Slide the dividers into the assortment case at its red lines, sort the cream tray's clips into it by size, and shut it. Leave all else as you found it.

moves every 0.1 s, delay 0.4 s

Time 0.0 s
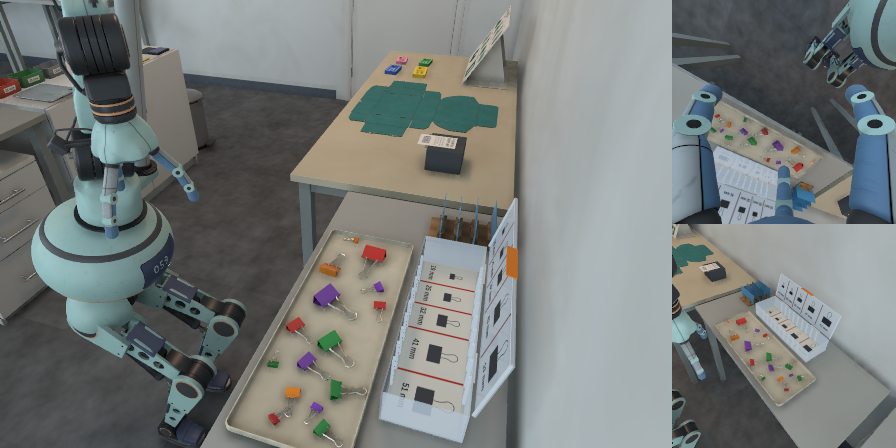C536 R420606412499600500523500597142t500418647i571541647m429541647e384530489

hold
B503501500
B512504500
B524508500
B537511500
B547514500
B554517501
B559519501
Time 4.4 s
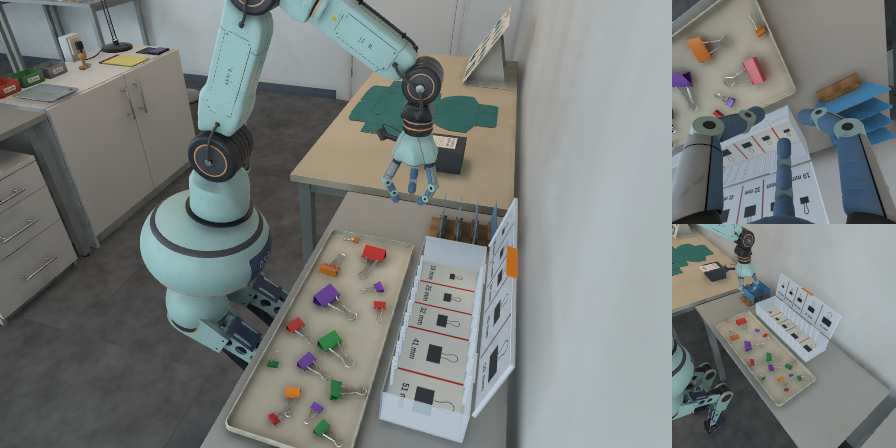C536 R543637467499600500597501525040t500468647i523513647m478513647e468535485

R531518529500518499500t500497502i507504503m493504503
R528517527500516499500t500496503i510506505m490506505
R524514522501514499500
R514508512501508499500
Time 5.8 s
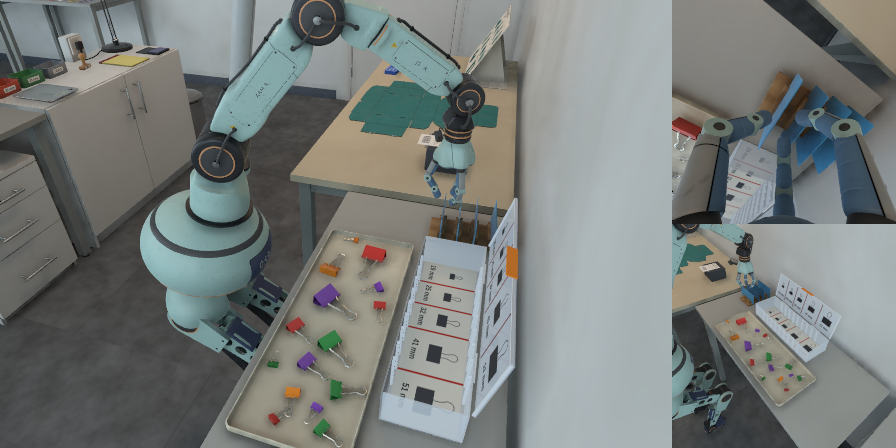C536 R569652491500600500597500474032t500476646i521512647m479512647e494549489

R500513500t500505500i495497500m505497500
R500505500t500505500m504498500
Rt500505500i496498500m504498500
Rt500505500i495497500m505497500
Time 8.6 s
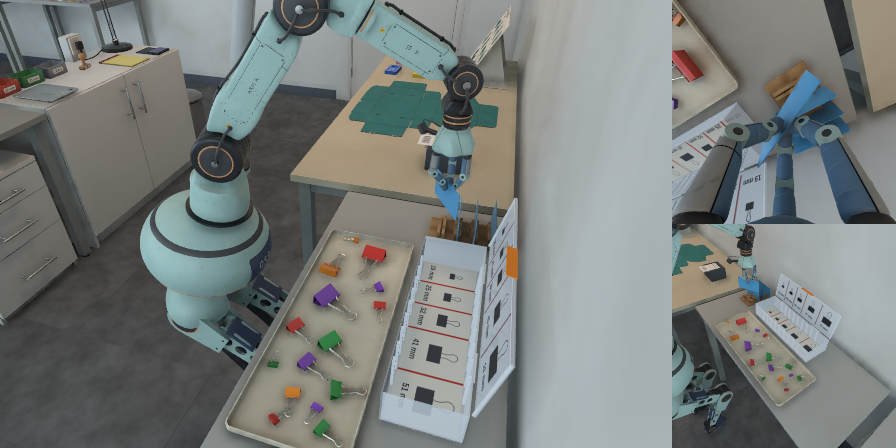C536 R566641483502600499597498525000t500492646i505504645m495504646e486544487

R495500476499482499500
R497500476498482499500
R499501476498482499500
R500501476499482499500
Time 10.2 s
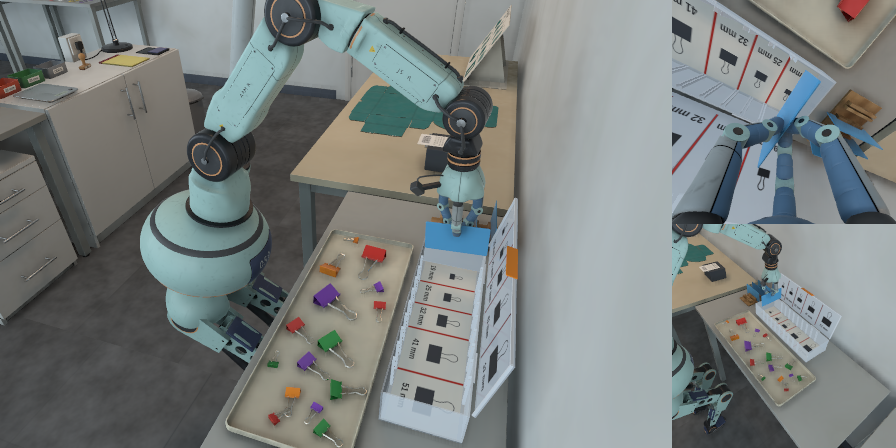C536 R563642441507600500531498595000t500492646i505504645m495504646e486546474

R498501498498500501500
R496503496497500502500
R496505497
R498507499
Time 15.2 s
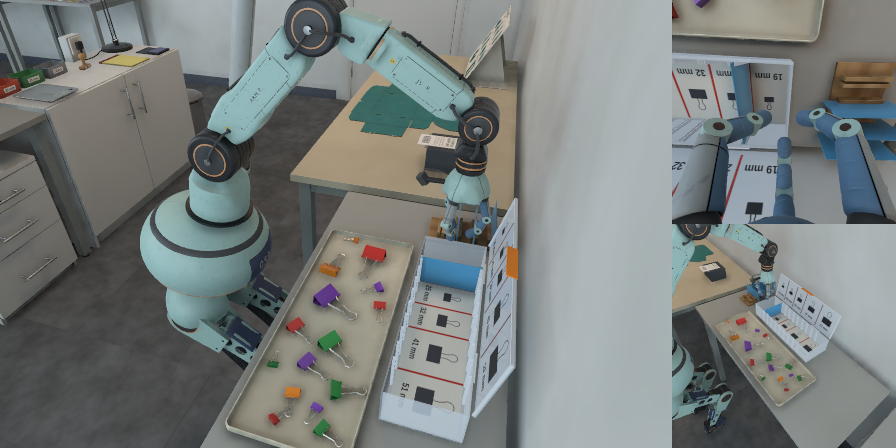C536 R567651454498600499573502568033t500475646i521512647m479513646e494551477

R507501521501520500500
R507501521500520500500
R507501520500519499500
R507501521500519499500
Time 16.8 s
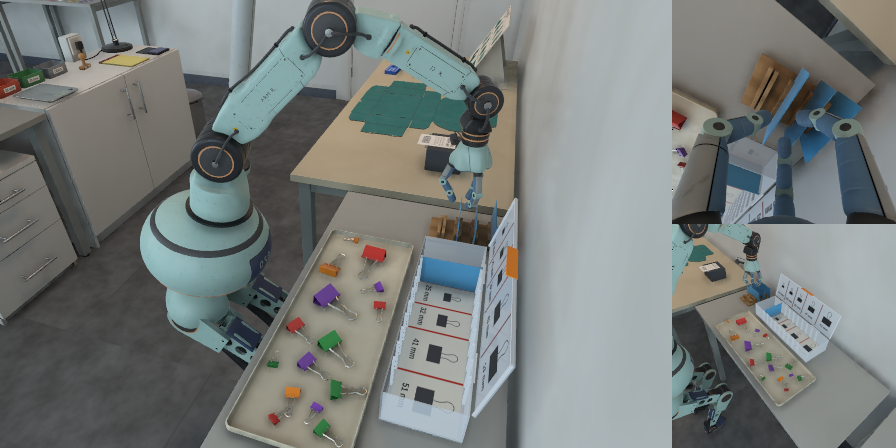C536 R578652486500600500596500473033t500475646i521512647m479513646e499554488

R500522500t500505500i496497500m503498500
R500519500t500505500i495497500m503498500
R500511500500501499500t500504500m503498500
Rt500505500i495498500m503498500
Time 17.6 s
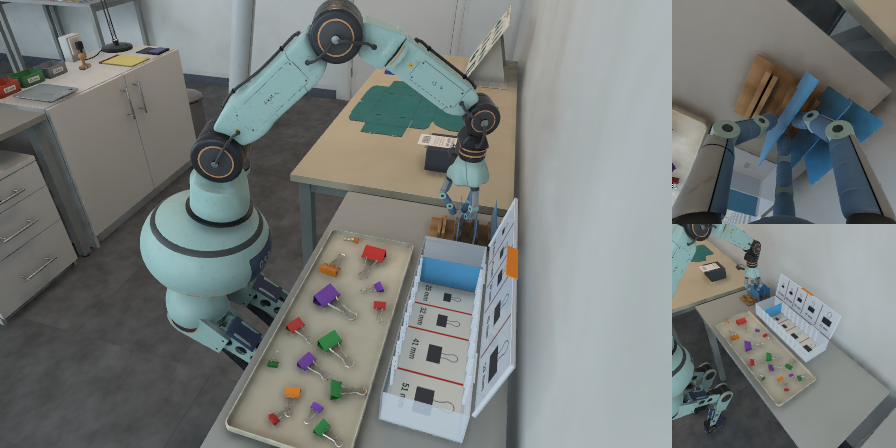C536 R578661486500600500596500473019t500483646i515508647m484510646e502557488

Rt500499500i499499499m504497500
Rt500499500m504497500
Rm504497500
Rm504497500
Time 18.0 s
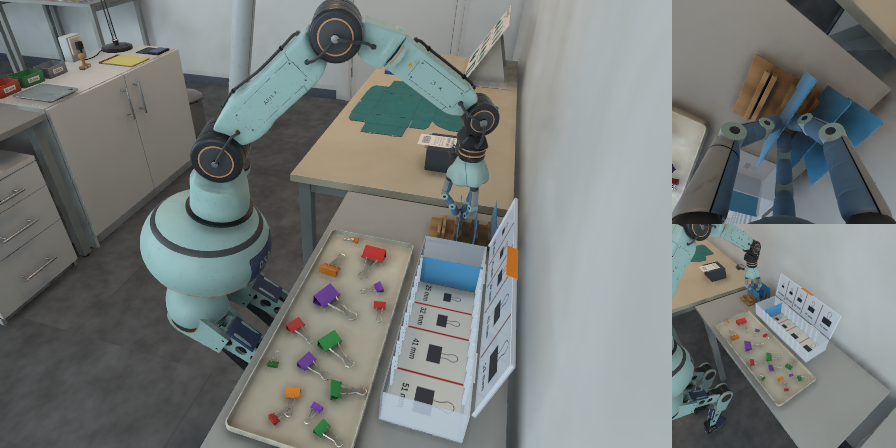C536 R578661486500600500596500472009t500489647i510506647m487508646e502557488

Rm505497499
Rt500508496i492496496m508495495
R500499500t500520488i477487483m522487481
R500489500t500530479i466481468m533480466
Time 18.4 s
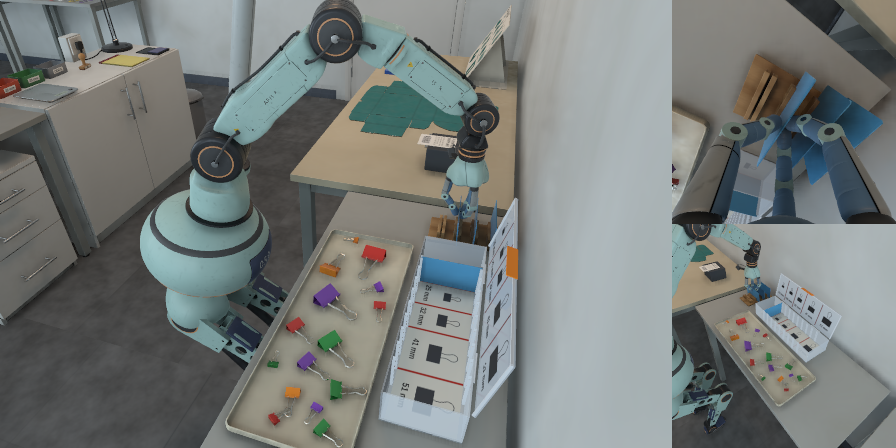C536 R578661486500600500596500472005t500488647i509505646m492505647e502556488

R500478500500498500500t500531477i465480464m535479462
R500472500499492500500
R500468500499486500500m534479463
R498470498499483500500
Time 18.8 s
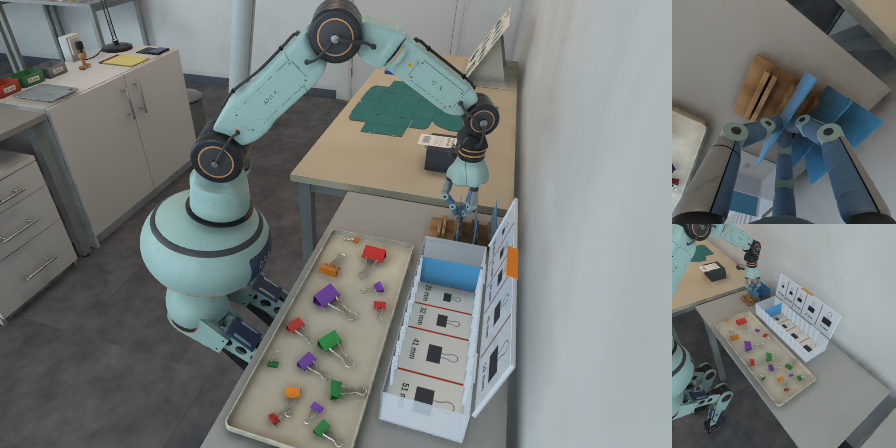C536 R578661486500600500596500472000t500490646i506504645m495504646e502556488

R497472495499482499500
R493480490499482500500
R489487484499482500500
R485494478500482500500
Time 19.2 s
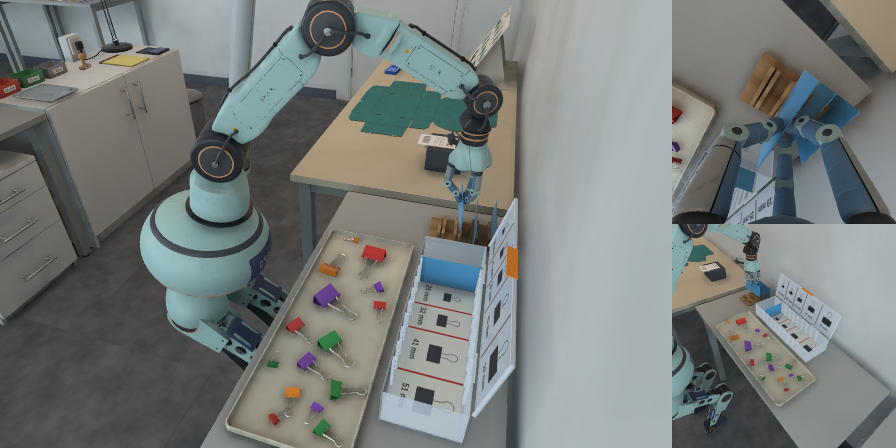C536 R578650486500600500599500483000t500492645i505504645m496504645e498553488

R483498474500482499500
R482500472499482499500
R481501472498482500500
R483500473499482500500
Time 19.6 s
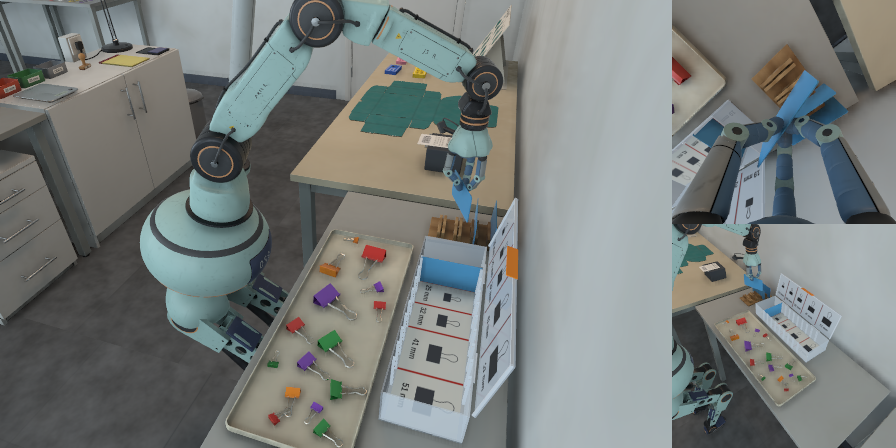C536 R575641481501600499599499511000t500492645i505504645m496504645e493548487

R483500472499481500500
R485501471499482499500
R487501470499482499500
R490500470499482500500
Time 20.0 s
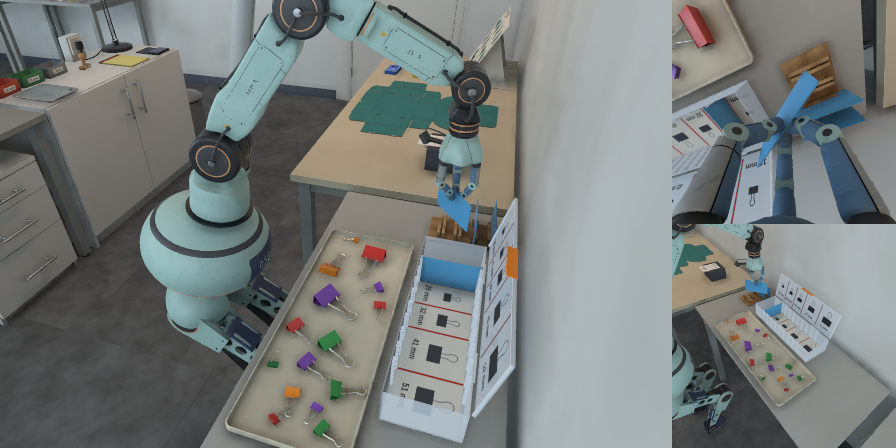C536 R567640470503600498593498537000t500492645i505504645m496504645e487544484

R492500469498482500500
R494501468499482499500
R496500468499482499500
R498500467499481500500
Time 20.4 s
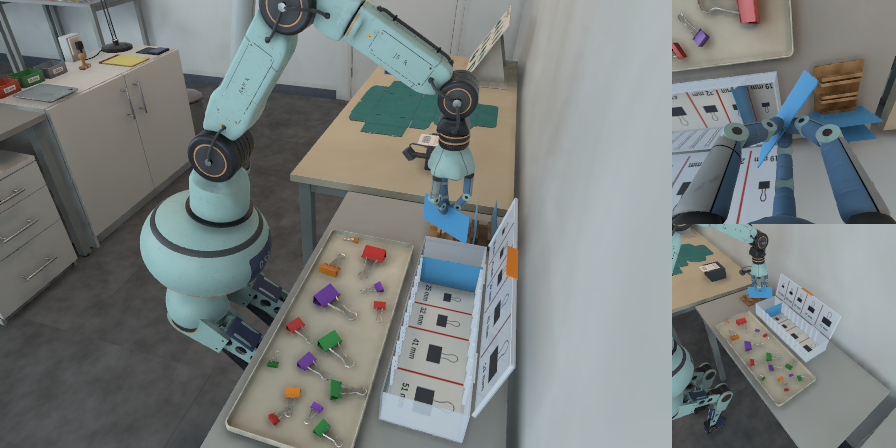C536 R560641457504600499579497561000t500492645i505504645m496504645e482542480

R500500467499482500500
R500501467498482499500
R499501467498483499500
R498502468499488499500
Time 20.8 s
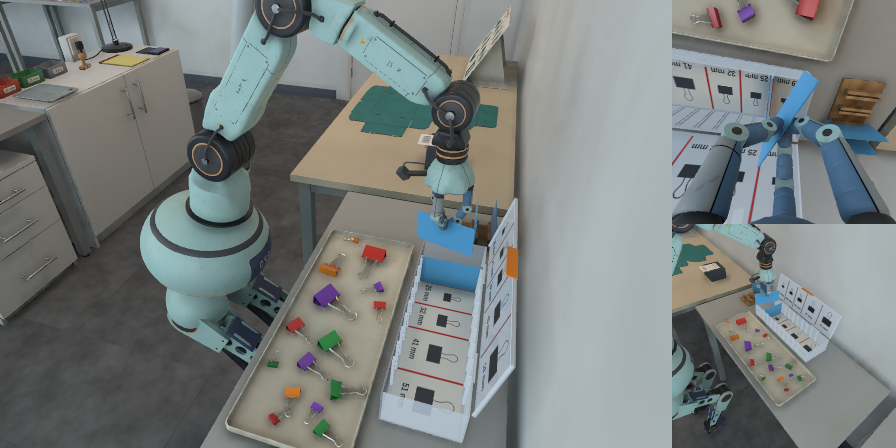C536 R557641444505600499559498581000t500492645i505504645m496504645e482543476

R498503471500494500500
R498502482
hold
R500500500499500500500
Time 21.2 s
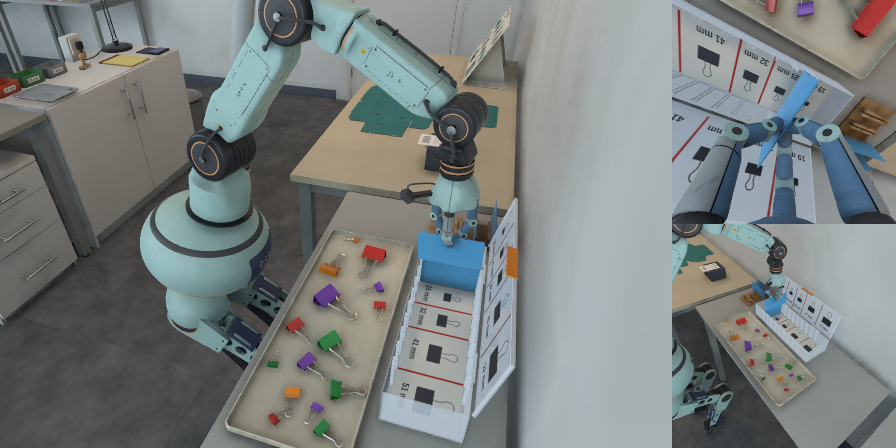C536 R557641429506600499536498593000t500492645i505504645m496504645e485546471

hold
hold
R499502501498500500500
R498505502497500501500
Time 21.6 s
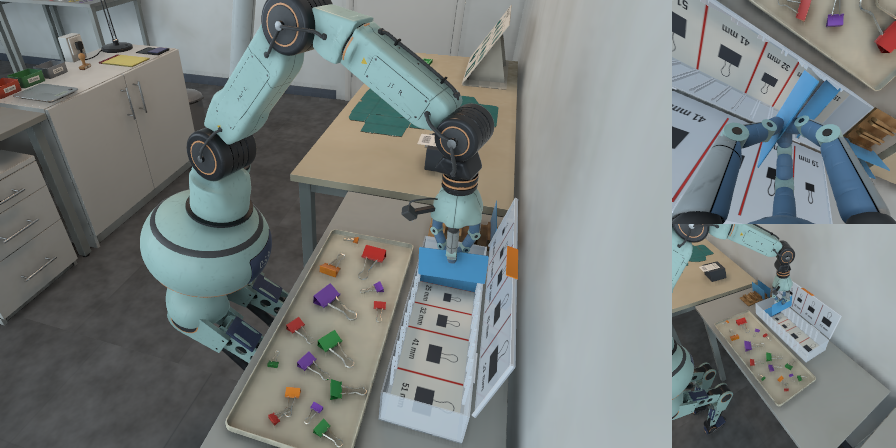C536 R556642421506600500530498595000t500492645i505504645m496504645e486548467

R499506502
R499507501
R498505500
R498503500
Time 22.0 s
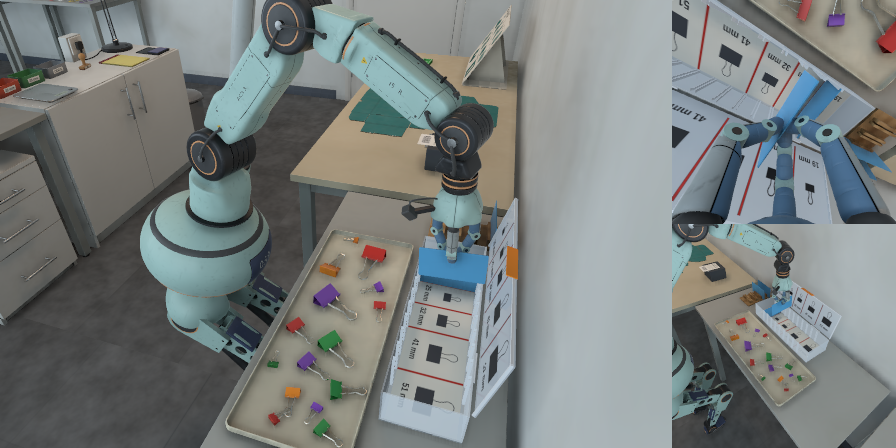C536 R556642421506600498530501595000t500492645i505504645m496504645e486547467

R501504500501500503500
R504507499502501507500
R504510499
R502512500501500502500
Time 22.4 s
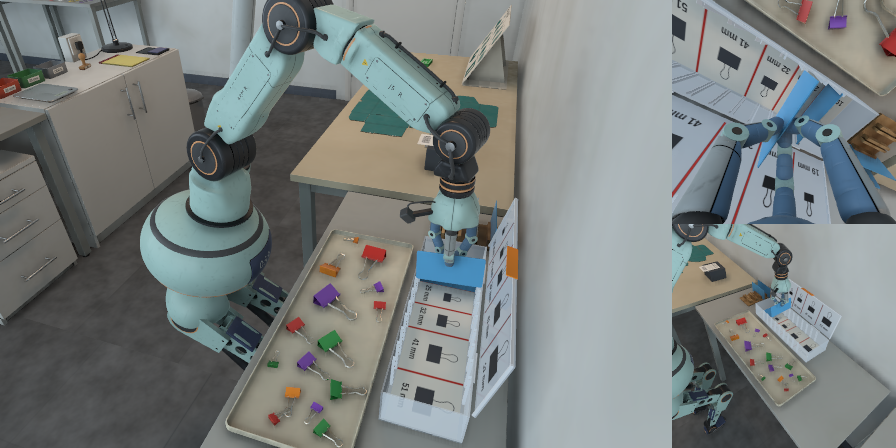C536 R556645422505600497530502595000t500492645i505504645m496504645e486548467

R500517500
R500524500
R500526500
R500524500
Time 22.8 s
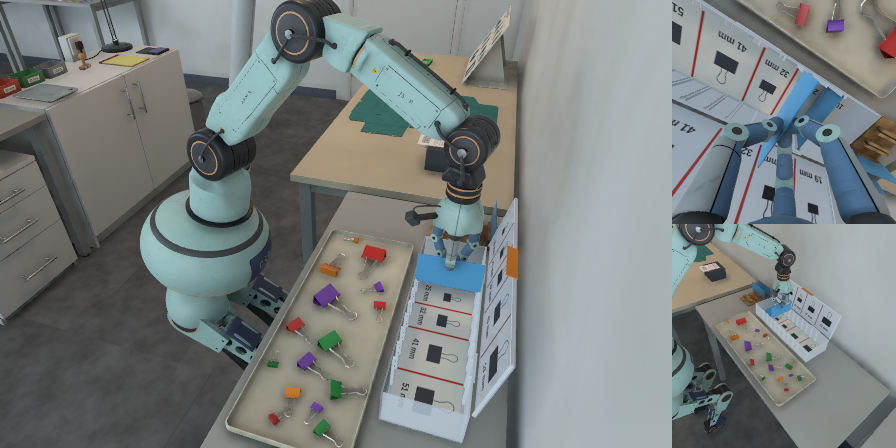C536 R556648421499600498531502595000t500492645i505504645m496504645e490551465

R500518500
R500512500
R500508500
R500505500
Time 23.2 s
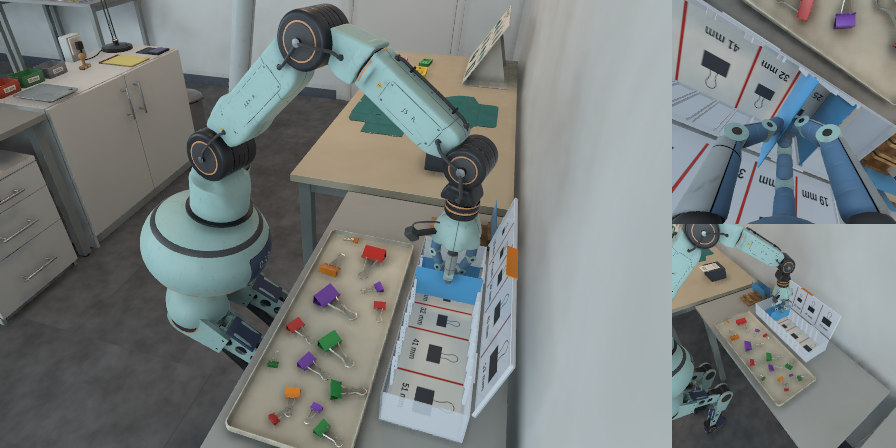C536 R556658421498600499531501595000t500492645i505504645m496504645e494555463

hold
Ri467480465
hold
hold
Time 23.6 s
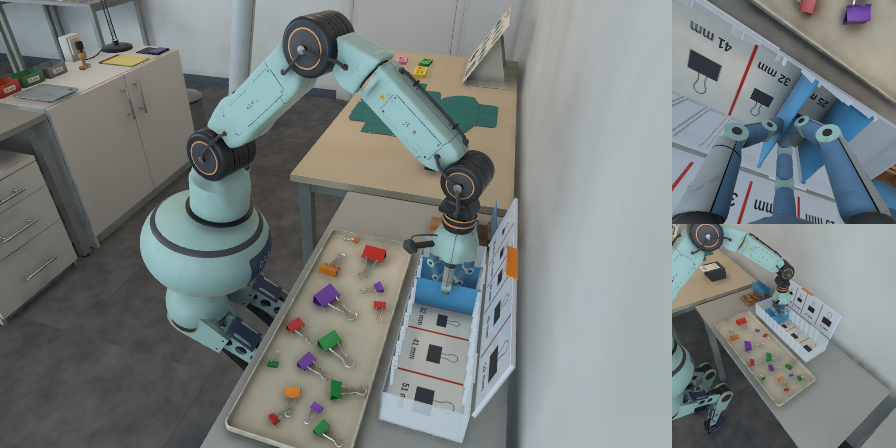C536 R556663421499600499531501595000t500492645i505504645m496504645e495556462

R500503500t500516490i481488485m520488484
Rt500501500i499500500m501500500
Rt500498500i502501500m498501500
Rt500496500i503502500m497502500
Rt500489500i509504500m490505500
Rt500484500i512506501m487506500
Rt500489501
Rt500496501i507504501m493503501
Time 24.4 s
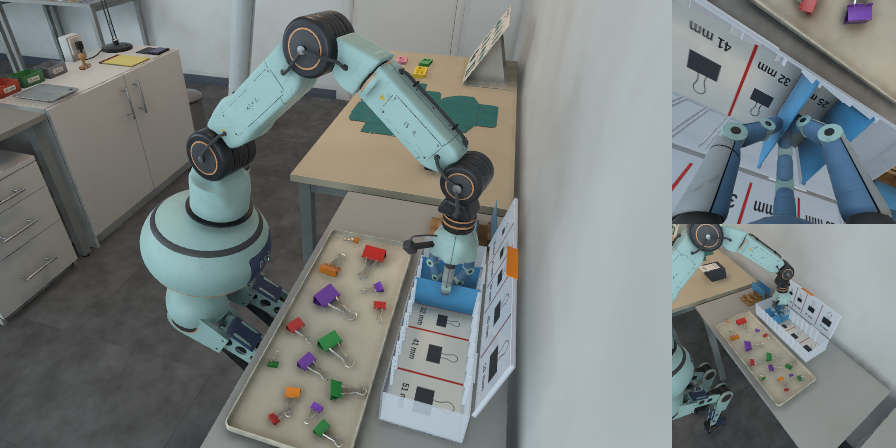C536 R556663421499600499531501595003t500489646i507505645m493505646e495556462

hold
hold
hold
hold
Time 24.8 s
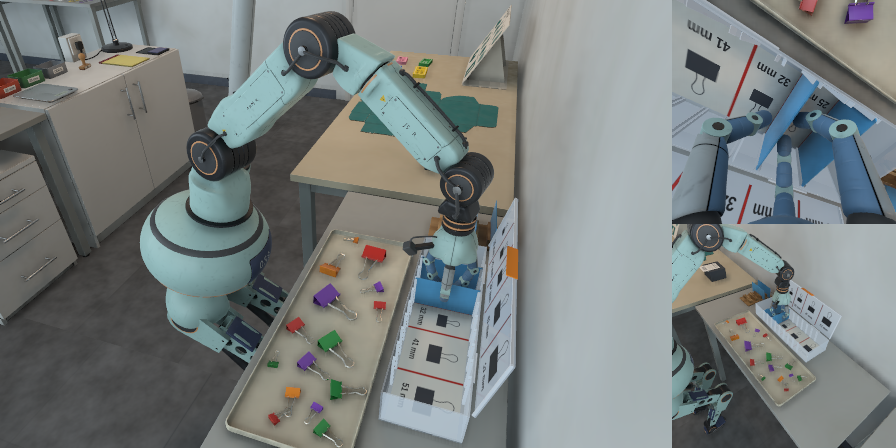C536 R556664421499600499531501595029t500475646i518511646m482511646e495557462

R500491500
R500474501
R499467505500502500500
R498471513500507500500
R497482522500512500500
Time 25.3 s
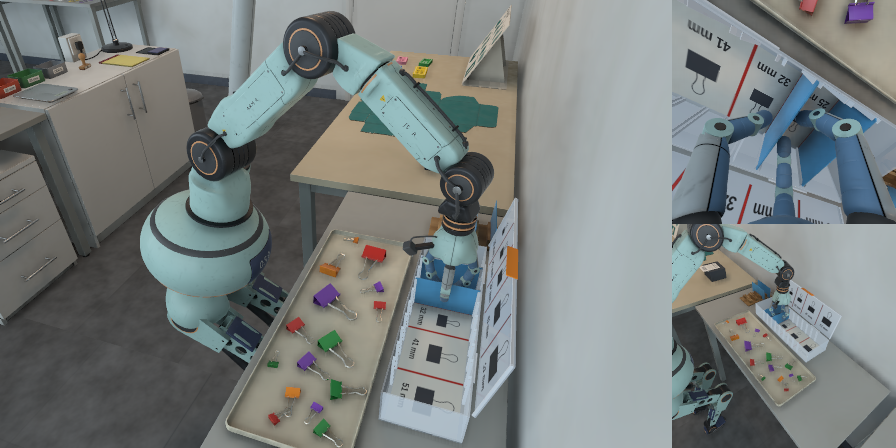C536 R556663421499600499531501595032t500476647i521512646m480512647e495557462

R495489530500516500500
R494495534501518500500
R494497536501520500500
R495497536500520500500
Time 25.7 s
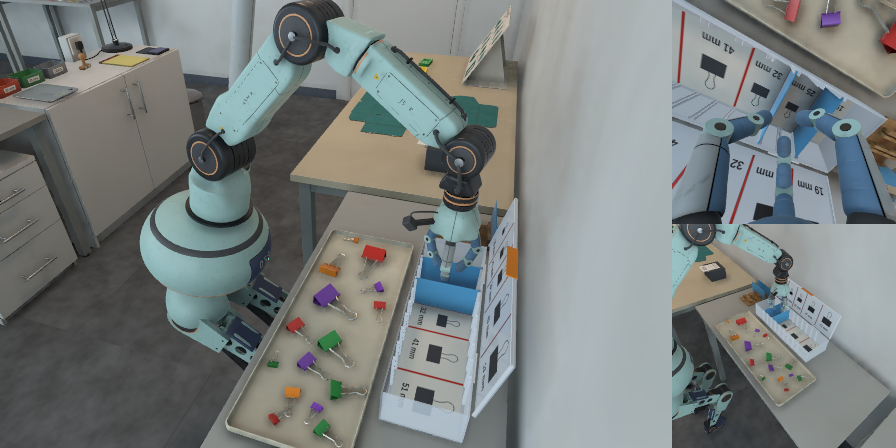C536 R556650427499600499540502592032t500476647i521512646m480512647e490550468

R495497535500519500500
R496497535501519500500
R499498533501519500500
R505499531501519500500
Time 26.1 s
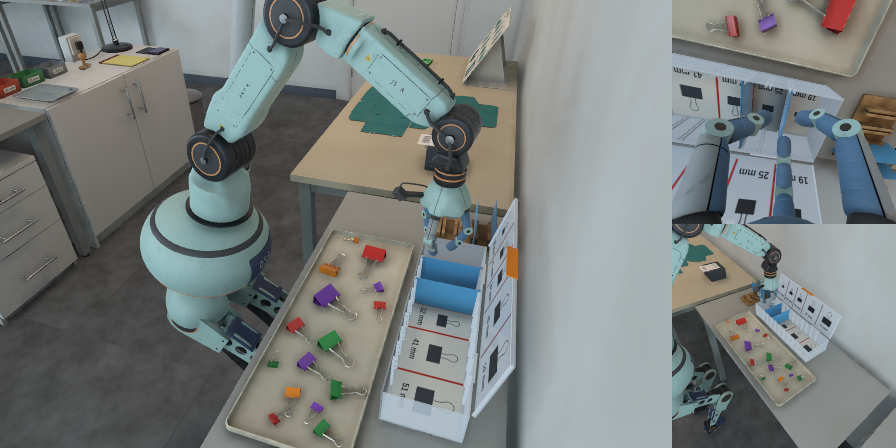C536 R553649440499600499562501579032t500476647i521512646m480512647e486546473

R511500528501519500500
R516501525501519500500
R522503523501519500500
R527504521501519500500
